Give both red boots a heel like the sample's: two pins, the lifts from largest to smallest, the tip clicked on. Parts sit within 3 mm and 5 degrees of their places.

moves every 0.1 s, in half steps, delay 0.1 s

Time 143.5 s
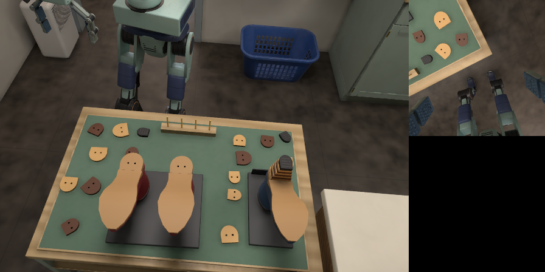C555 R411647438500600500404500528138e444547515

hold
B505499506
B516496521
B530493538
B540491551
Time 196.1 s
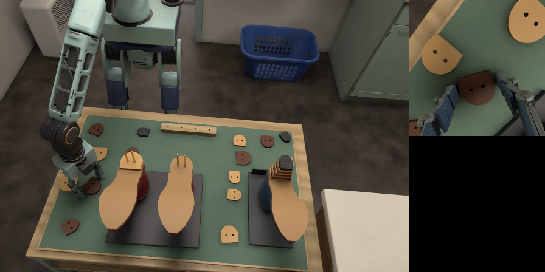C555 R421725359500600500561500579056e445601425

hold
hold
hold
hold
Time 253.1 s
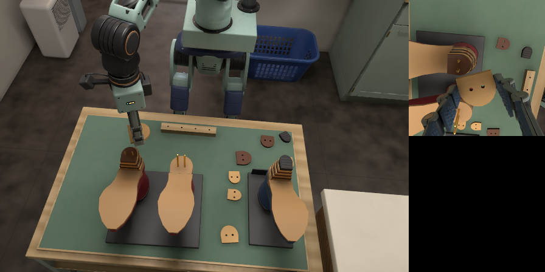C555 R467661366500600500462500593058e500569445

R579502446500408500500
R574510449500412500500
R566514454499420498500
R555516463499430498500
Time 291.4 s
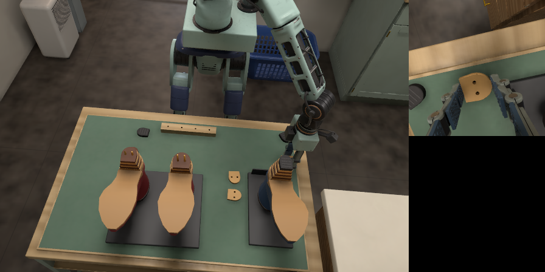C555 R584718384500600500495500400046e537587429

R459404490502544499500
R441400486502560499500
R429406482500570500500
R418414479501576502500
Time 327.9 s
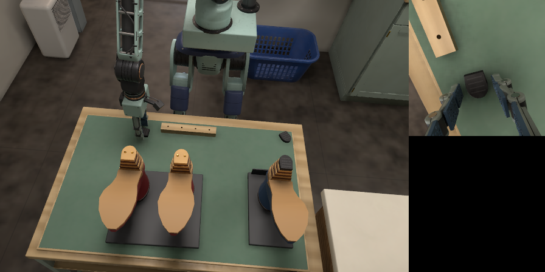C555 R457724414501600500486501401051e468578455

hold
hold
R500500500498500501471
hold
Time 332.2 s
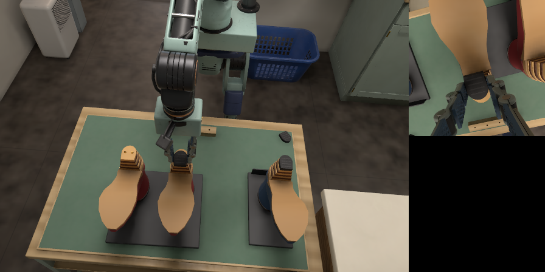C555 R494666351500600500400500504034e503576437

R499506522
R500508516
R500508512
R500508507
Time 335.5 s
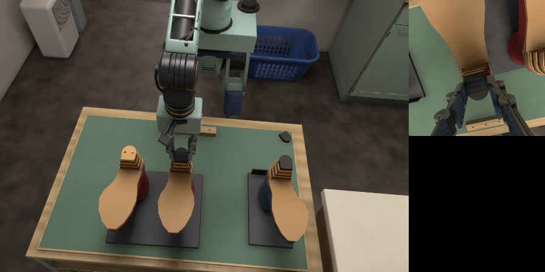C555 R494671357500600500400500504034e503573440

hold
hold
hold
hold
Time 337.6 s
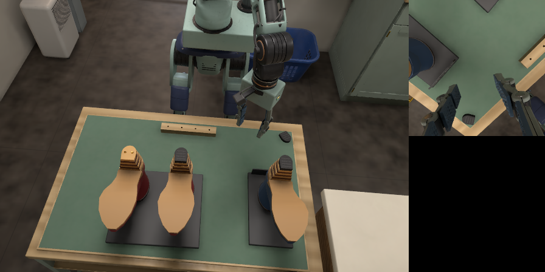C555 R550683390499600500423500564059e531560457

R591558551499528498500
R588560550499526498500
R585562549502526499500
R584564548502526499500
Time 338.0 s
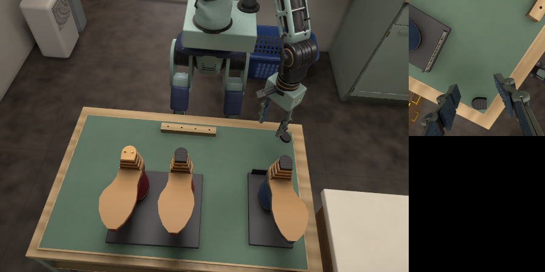C555 R569696401499600500438500578059e543564455

R578562544499524498500
R564556537499518498500
R547550528499514498500
R531540517499510498500
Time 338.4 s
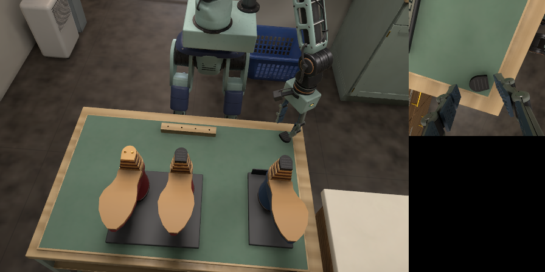C555 R585710410499600500451500587059e556570454

R514528508
R504516502
R503506501500500500500
hold
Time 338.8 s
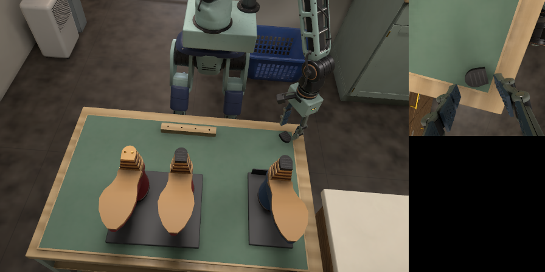C555 R588715412500600500454500589059e559573453

R500498500
hold
hold
R497512499
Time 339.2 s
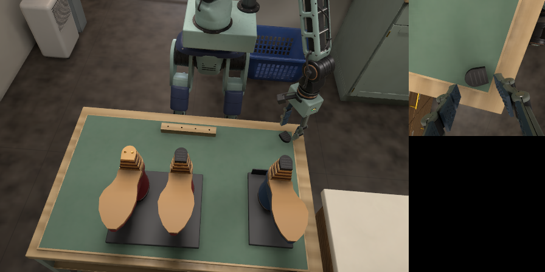C555 R588715412500600500455500589059e558573453

R495524496500502500500
R495532496
R496532498500502500500
R497528499
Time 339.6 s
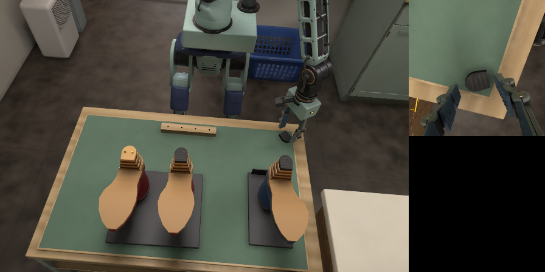C555 R587720411500600500455500590059e560577450

R499522498
R500514500
R500506500
hold
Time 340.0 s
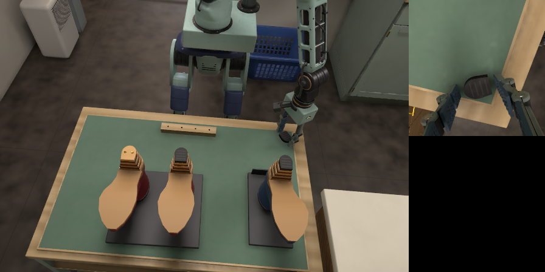C555 R587725411500600500456500590059e561579448

hold
R500500500500500500471
hold
hold
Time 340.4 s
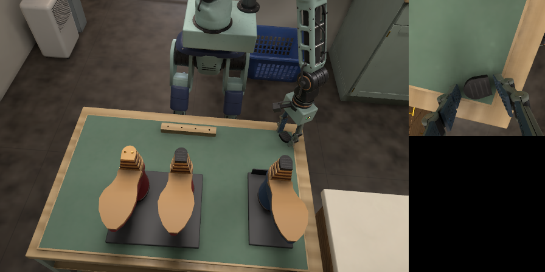C555 R587725411500600500456500590048e561579448

hold
hold
hold
hold
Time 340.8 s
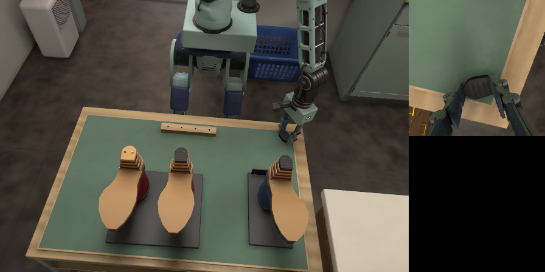C555 R587725411500600500456500590042e561579448

hold
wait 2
R500494500
R499484498e486488499
R491462496500494500500e473474505
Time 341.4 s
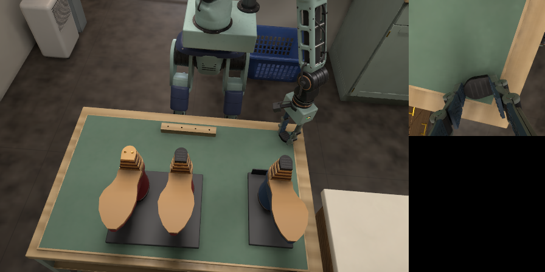C555 R587724411500600500456500590041e560578448

R475444489500484500500e460462515
R452430482502468499500
R430424472502456499500
R414424465500448500500
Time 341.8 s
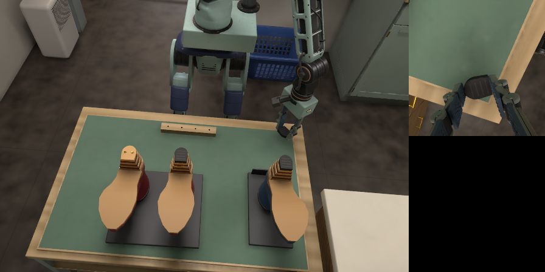C555 R579711408500600500440500580041e547568451

R410428463501444502500
R408432462501442502500
R403434458501440502500
R402436461501440502500
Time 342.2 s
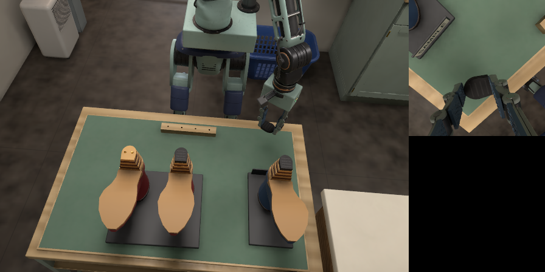C555 R559695400500600500412501548041e529560455

R401436459500438500500
R401438459500436500500
R400440457501436502500
R400444457499436503500
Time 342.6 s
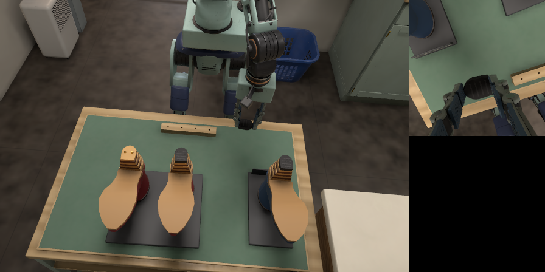C555 R537680391501600500400501503041e516557459

R400446457498434501500
R397448456500432500500
R395452453500432500500
R394462451500432500500
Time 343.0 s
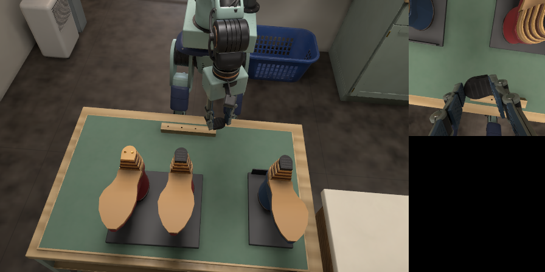C555 R517670383501600500409500460041e508557460

R394468451499432503500
R395476449499432503500
R391484446500432500500
R393496445500434500500
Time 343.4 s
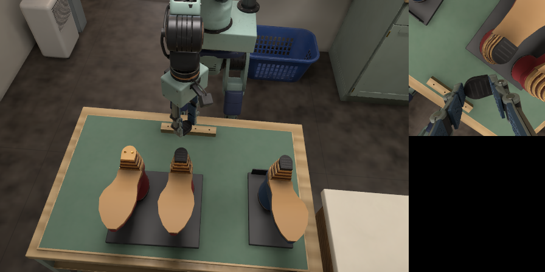C555 R490661370500600500446500416041e493565452

R402508449498440501500
R423514457498450501500
R443518467499460503500
R464516479499474503500
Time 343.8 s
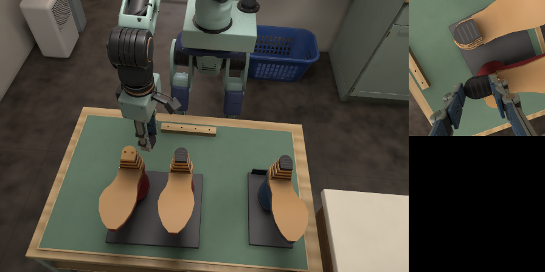C555 R472663361501600501482501402041e485575446

R481512488498486501500
hold
R499502498
hold
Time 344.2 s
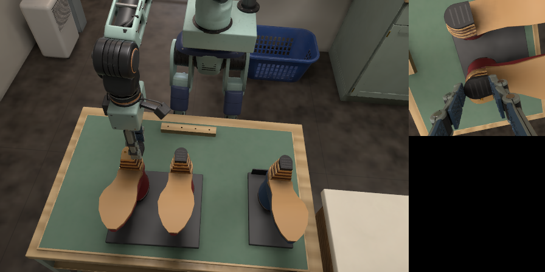C555 R467665358500600500495500400041e482579443

hold
R491502501
R482504501
R475506501
R475506501
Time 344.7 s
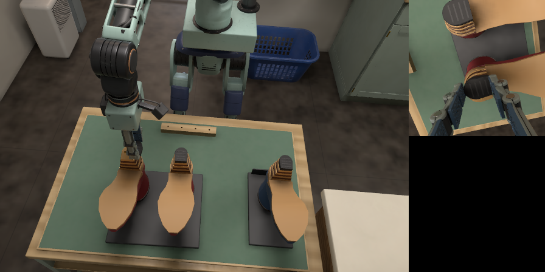C555 R464666358500600500495500400041e481580443

R479508501
R487510501
R491508501
R496508500
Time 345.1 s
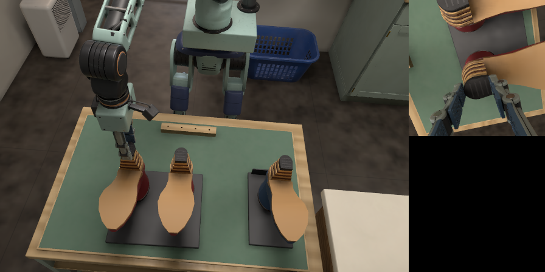C555 R460668358500600500495500400041e479581442

R498508501
R500510500
R500510500
R500510500
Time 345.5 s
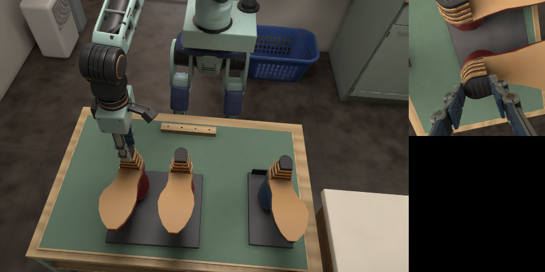C555 R460670358500600500495500400041e479582442

R500512500
R500518500e491504501
R500526500e490508499
R500532500
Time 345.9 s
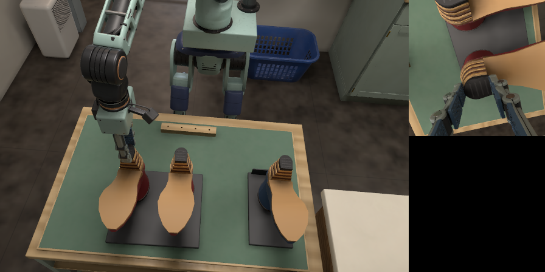C555 R460671358500600499495499400041e478582442

R500536500
R499540498
hold
R497542499
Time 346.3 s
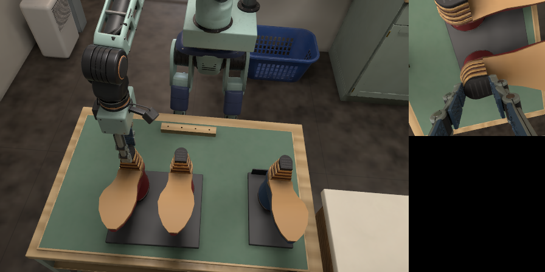C555 R460671358500600499495499400041e478582442

hold
hold
R499532498
R500522500
R500512500
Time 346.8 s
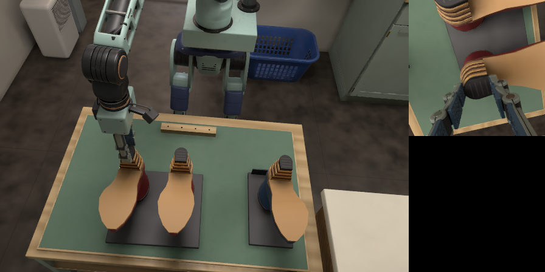C555 R460671358500600499495499400041e478582443

R500504500
R500498500
R500496500
hold
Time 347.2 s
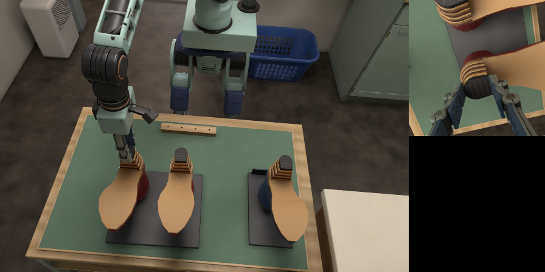C555 R460671358500600499495499400041e478581443

R500494500
hold
hold
R500494500503498501511
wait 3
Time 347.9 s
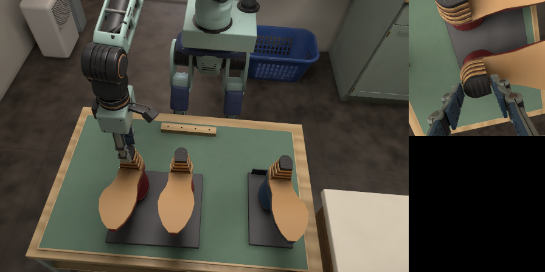C555 R460670358500600499495499400053e479581443

R500500500
R501494502
R502480503
R503460510
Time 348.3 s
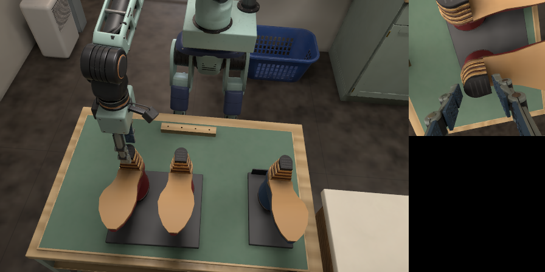C555 R460669358500600500496500400053e479581443

R508442521500500500540
R514428536500500500540
R519422547500500500540
R521426550500500500535
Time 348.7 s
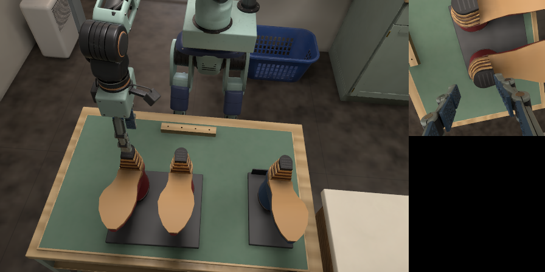C555 R462655364500600500496500400071e482571451

R518440545
R513456537
R510474524
R505492513
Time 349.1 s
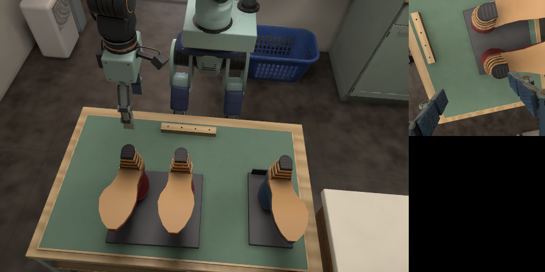C555 R466643373499600499496499400100e485564459

R503502505
hold
hold
R500500500
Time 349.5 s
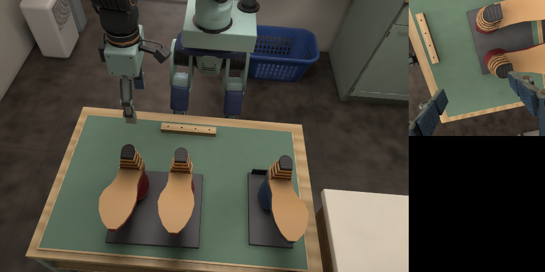C555 R466643375500600500496500400100e486563460

hold
hold
hold
hold
